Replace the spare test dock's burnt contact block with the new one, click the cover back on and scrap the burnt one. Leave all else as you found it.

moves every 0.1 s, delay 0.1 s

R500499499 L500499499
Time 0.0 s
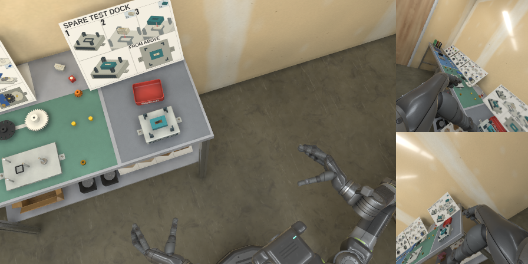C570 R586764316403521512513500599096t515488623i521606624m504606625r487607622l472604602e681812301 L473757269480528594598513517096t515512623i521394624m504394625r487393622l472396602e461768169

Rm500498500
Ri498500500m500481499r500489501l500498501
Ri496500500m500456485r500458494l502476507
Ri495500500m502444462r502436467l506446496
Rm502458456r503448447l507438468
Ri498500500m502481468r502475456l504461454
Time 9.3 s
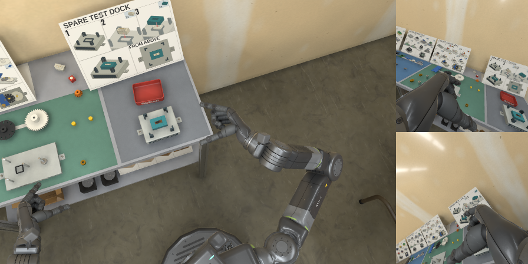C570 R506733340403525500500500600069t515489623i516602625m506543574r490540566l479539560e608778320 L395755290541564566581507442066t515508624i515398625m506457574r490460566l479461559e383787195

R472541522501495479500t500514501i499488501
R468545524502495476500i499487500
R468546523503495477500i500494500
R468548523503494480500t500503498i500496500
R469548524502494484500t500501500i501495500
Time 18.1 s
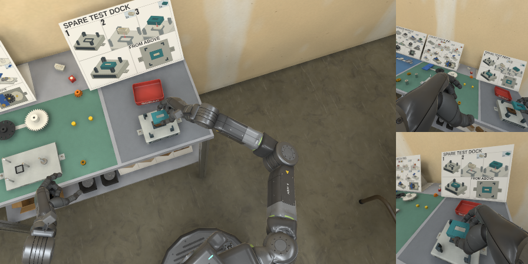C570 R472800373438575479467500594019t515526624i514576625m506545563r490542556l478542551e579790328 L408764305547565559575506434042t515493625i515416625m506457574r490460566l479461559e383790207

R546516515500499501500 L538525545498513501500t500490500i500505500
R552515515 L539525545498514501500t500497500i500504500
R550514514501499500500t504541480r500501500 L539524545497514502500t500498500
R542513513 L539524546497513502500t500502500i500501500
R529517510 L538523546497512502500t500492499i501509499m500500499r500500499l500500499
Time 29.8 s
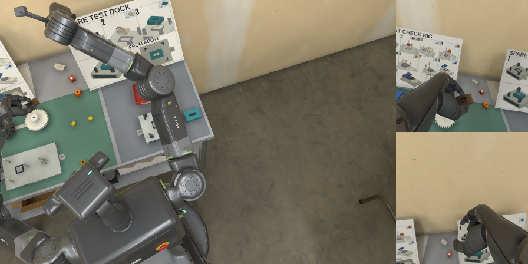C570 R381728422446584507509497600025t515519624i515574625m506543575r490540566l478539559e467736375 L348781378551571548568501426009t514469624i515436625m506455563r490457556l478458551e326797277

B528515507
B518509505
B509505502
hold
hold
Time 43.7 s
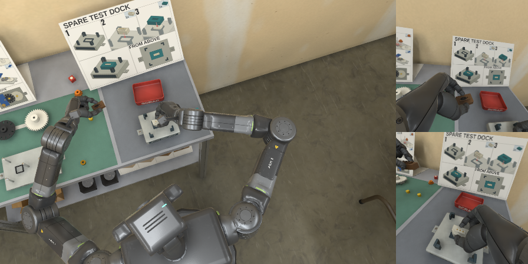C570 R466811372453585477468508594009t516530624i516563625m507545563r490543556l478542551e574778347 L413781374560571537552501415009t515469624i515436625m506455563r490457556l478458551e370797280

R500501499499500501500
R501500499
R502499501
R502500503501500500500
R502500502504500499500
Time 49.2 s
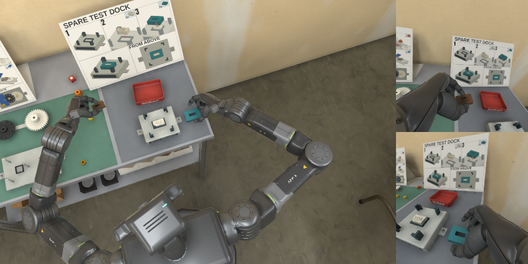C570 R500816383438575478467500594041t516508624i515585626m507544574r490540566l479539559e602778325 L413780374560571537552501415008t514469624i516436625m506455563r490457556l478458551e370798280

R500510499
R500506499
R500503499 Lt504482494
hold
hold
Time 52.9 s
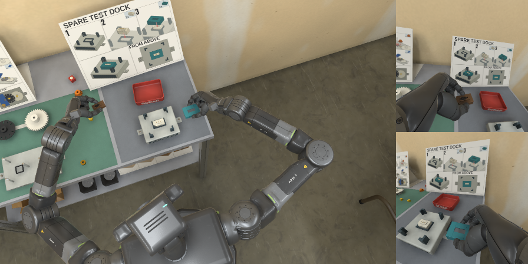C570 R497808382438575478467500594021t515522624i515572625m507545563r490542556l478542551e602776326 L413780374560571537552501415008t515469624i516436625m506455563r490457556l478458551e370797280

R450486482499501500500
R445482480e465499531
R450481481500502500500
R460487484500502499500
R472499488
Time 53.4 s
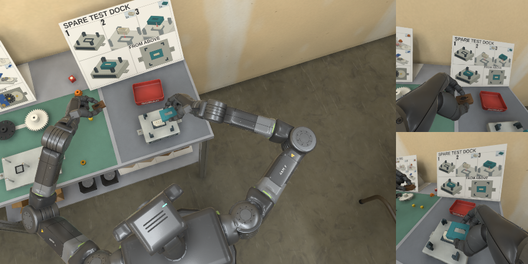C570 R472799374438575478469501595021t515522624i515572625m507545563r490542556l478542551e584776341 L413781374560571537552501415008t515469624i516436625m506455563r490457556l478458551e370797280

R484513493500501500500
R492521496
R498522498
R500516499
R501508499
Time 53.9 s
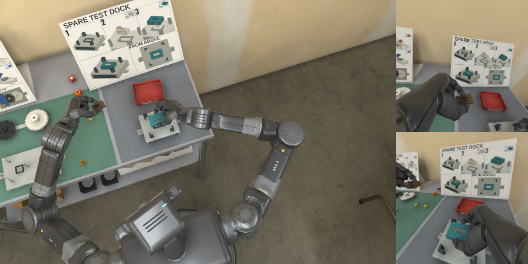C570 R466806372438575479470502595021t515522624i515572625m507545563r490542556l478542551e581781343 L413781374560571537552501415008t515469624i516436625m506455563r490457556l478458551e370797280

R500501499
hold
hold
R501502501498499501500
R502505503496499502500
R502508503494499502500
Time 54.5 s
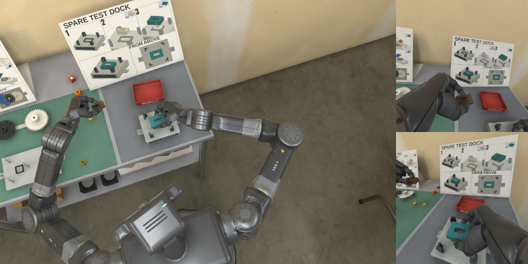C570 R466808372437575478469502595021t515522624i515572625m507545563r490542556l478542551e581781343 L413780374560571537552501415008t515469624i516436625m506455563r490457556l478458551e370797280

R501508502494500502500
R501507500
R501504499
R500501497
R499500495
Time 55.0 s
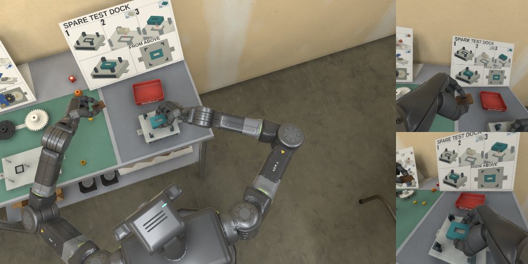C570 R466812373436571472469508595021t515522624i515572625m507545563r490542556l478542551e582783342 L413781374560571537552501415008t515469624i516436625m506455563r490457556l478458551e370797280

R499500495502500500500
R500500497503499500500
R500500498503499500500
R500501498503500499500
R500501498504500498500
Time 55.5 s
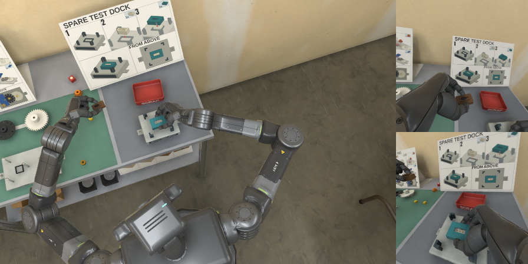C570 R466812372436572474468505595021t515522624i515572625m507545563r490542556l478542551e582783342 L413781374560571537552501415008t515469624i516436625m506455563r490457556l478458551e370797280

R500501499504500498500
R500500499503500499500
R500500499
Rt507542482r500501500
hold
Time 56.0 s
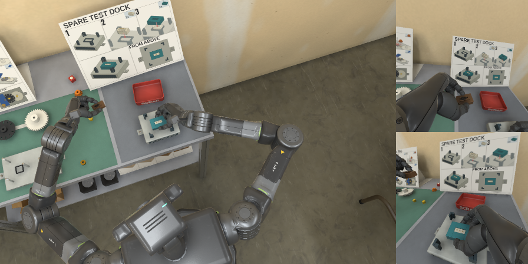C570 R466813372437575478468501595021t515522624i515572625m507545563r490542556l478542551e581784342 L413780374560571537552501415008t515469624i516436625m506455563r490457556l478458551e370797280

hold
R500503499
R500507499
R500511499
R500515498 Lt503482495
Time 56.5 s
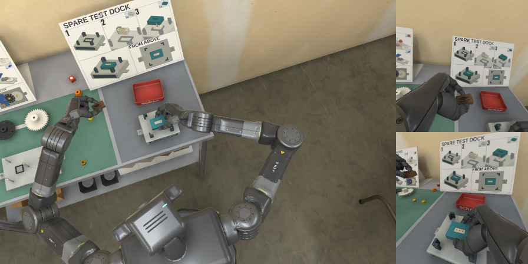C570 R466813372437574478468500595021t517522624i516572625m507545563r490543556l478542551e582784342 L413780374560571537552501415008t515469624i516436625m506455563r490457556l478458551e370797280

R500515498
Rt502543481
hold
hold
R499507499
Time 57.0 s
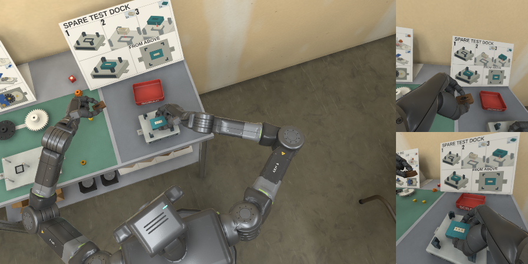C570 R466814372436574479468499595021t518523624i516573625m507545563r490543556l478542551e582785341 L413780374560571537552501415009t516469624i516436625m506455563r490457556l478458551e371798280

R498500499
R498497499
R499494499
hold
hold
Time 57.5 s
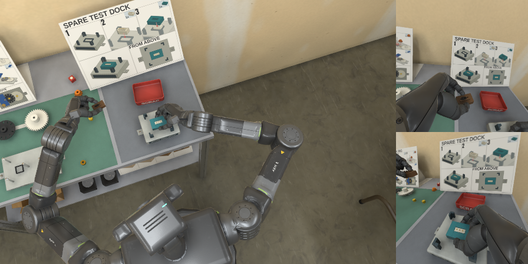C570 R466813372437575478468501595021t515523624i515573625m507545563r490543556l478542551e581784342 L413781374560571537552501415009t516469624i516436625m506455563r490457556l478458551e370798280

hold
hold
hold
R500499499t507542482i508455480
hold
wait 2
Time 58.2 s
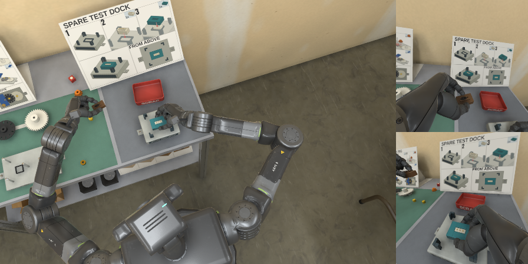C570 R466813372437575478468501595021t515523624i514573625m507545563r490543556l478542551e581784342 L413780374560571537552501415009t516469624i516436625m506455563r490457556l478458551e370797280

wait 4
Rt505531490i505466489
Rt501510498i501490498
Rt500499500i500501500
Ri500502500
Rt500499500i500502500
Rt501499500i501502500
Rt501493500i501506500m500499502r500499502l500499501
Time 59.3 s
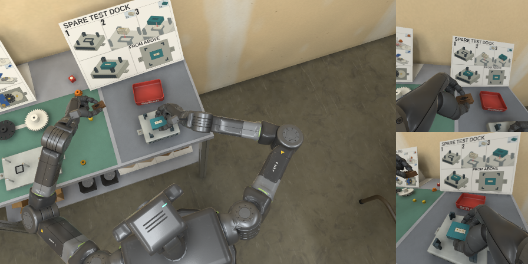C570 R466813372437575478468501595026t514520624i514576625m507545563r490543556l478542551e581784342 L413780374560571537552501415009t516469624i516436625m506455563r490457556l478458551e370797280

Rt501491500i501509500m500499506r500497503l501498503
Rt500493500i500506500m500499508r500497505l501498506
Rt500498500i500501500m500499507r500499506l500500504
R500497499i500497500m500500505l500499502 L502500501
R500489499m500500503r500500502l500500502 L511504507500501500500
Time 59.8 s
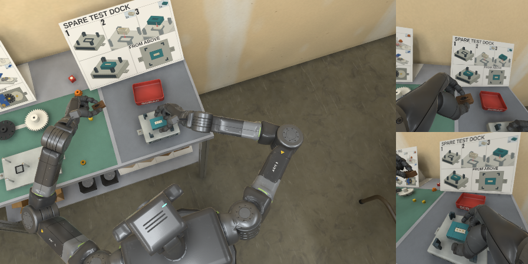C570 R466813372437575478468501595035t515512624i515582625m507543572r490540563l478540556e581784342 L413781374560571537552501415009t516469624i516436625m506455563r490457556l478458551e371798280

R501481500m500501502r500500502 L522508516499503500500
R502475501r500500502 L533514526499507500500
R503473502r500500502l501500502 L541518533499509500500
R507476505 L544521537498511500500
R513482511r500500501 L546520538498511501500
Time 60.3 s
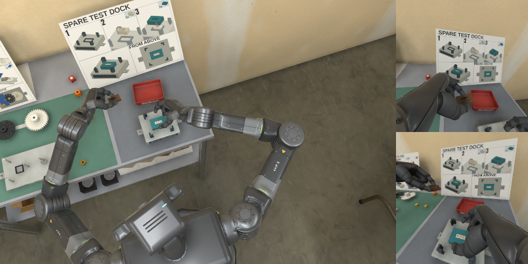C570 R466803372437575478468501595035t515513624i515580625m507544574r490540565l478540559e581780343 L428787385563572530543499410009t516469624i516436625m506455563r490457556l478458551e378799289

R522492519500501500500l500499501 L547519538499511502500
R529499526 L547517536500510502500
R536502532500501499500 L547516535501509503500t501482494
R539501534500502499500 L543516532501507503500
R533500529 L532520524501505502500
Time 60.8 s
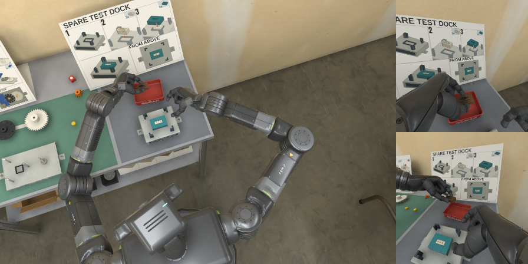C570 R482801387438575479470502595034t515513624i515580625m507544574r490540566l478539560e590777338 L453798405565575515525499403008t515469624i516436625m506455563r490457556l478458551e401796307

R524500521 L520523515501503501500
R511499510 L508524507
L502520502e503507499
R499499499 L499512499501500500500
hold
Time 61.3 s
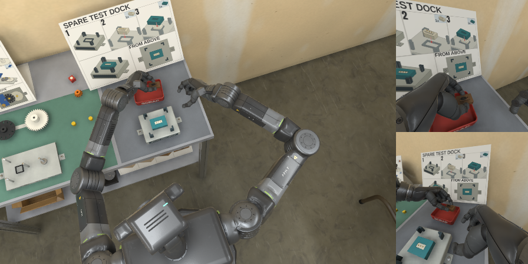C570 R489801392437575479471502596034t515513624i515580625m507544574r490540566l478539560e592777336 L459809410564575514522500402008t515469624i516436625m506455563r490457556l478458551e406798308

hold
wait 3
L498499499
hold
hold
hold
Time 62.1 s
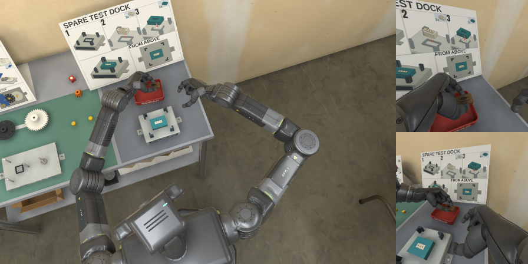C570 R489802393437575480471501596034t515513624i515580625m507544574r490540566l478539560e592777336 L459809410564575514522500402008t515469624i516436625m506455563r490457556l478458551e406798308

L498505499
L497511500
L497517500
L499517499
L500516498
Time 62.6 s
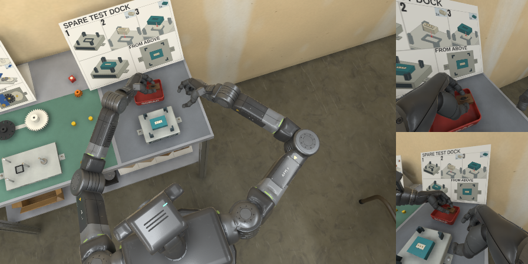C570 R489802393437575480471502596034t515513624i515580625m507544574r490540566l478539560e592777336 L458815410564575514522500402008t515469624i516436625m506455563r490457556l478458551e407801307

L500511499
L499507499
L499504499
hold
hold
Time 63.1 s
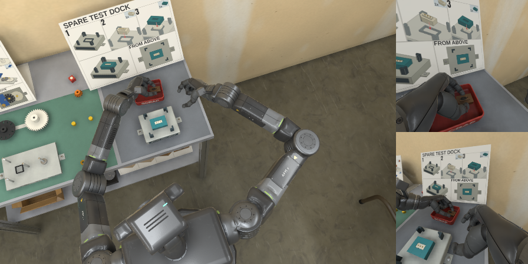C570 R489802393437575480471501596034t515513624i515580625m507544574r490540566l478539560e592777336 L458819410564575514522500402008t515469624i516436625m506455563r490457556l478458551e407803306

hold
L500499498t502486496i501514496
Lt501495499i501505499
Lt500501500i500499500
L499498499t500501500i501499500
Lt500502500i500498500
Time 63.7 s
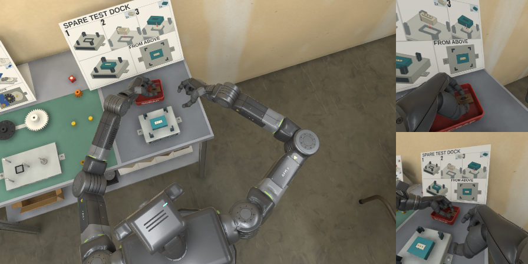C570 R489802393437575480471501596034t515513624i515580625m507544574r490540566l478539560e592777336 L458819410564575514522500402011t515471624i516434625m506455563r490457556l478458551e407803306

Lt500502500i500498500
Lt500504500i500497500
Lt500504500m500501502r500501502l500501501
Lm500501506r500502504l501502503
Lt500502500i499500500m500502507l501503504
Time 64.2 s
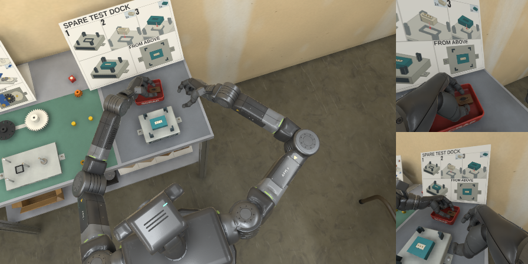C570 R489802393437575480471501596034t515513624i515580625m507544574r490540566l478539560e592777336 L458819410564575514522500402016t515475624i516431625m506456564r490458557l478459552e407803306

L500498499m500500506r501503504
L500492499m500500504r500502503l501501502
L499485499r500501503l500500502
L499480498m500500502r500500502
L499479498m500500502r500500502l500500502
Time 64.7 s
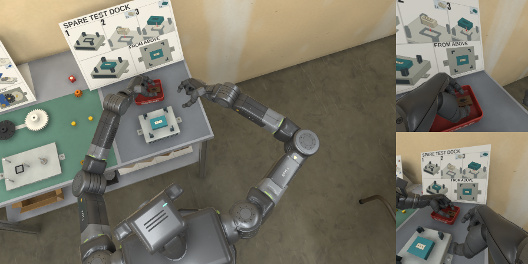C570 R489802393437575480471502596034t515513624i515580625m507544574r490540566l478539560e592777336 L458815410564575515522500402017t515476624i515431625m506457572r490461562l478461556e407801307

L499473498r500500502
L497468496m500499502l501500502
L494469491r500499502
L488472486
L482475479499500500500l500500501e479494492
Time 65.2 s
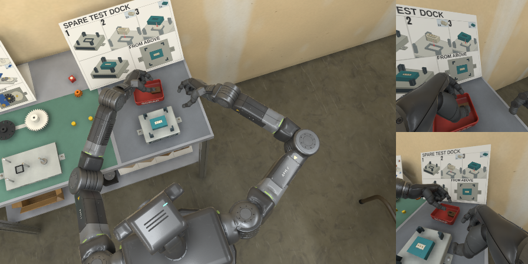C570 R489802393437575480471501596034t515513624i515580625m507544574r490540566l478539560e592777336 L456802408564575515522500402018t515476624i515431625m507456574r490460565l479461559e403796308

L477474473e474495488
L478477473500500500500e475497487
L483482478
L490490487
hold
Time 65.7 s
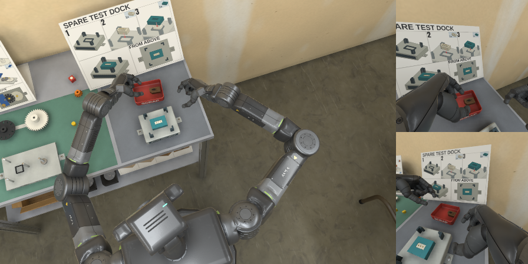C570 R489802392437575480471501596034t515513624i515580625m507544574r490540566l478539560e592777336 L447792397564575515522500403018t515476624i515431625m506456574r490460566l479461559e393795303

hold
hold
hold
L499498498
hold
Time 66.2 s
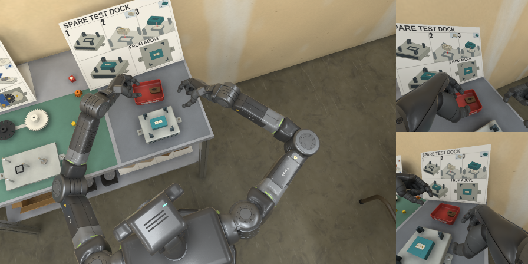C570 R489802393437575480471502596034t515513624i515580625m507544574r490540566l478539560e592777336 L447792397564575514522500402018t515476624i515431625m506456574r490460566l479461559e393795303

hold
hold
hold
hold
hold
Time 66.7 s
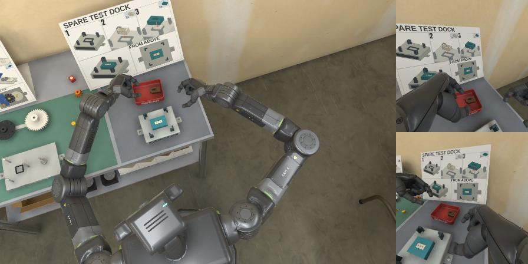C570 R489802393437575480471501596034t515513624i515580625m507544574r490540566l478539560e592777336 L446792397564575514522500402018t515476624i515431625m506456574r490460566l479461559e393795303

done
